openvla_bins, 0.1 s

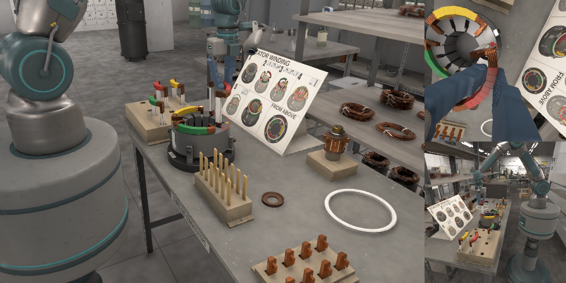R 45 -175 1070, 0 89 46, 88 -22 43, 15. Base. Camera 567, 0 -89 -46

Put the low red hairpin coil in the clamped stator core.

127 129 129 128 128 128 0 128 128 128
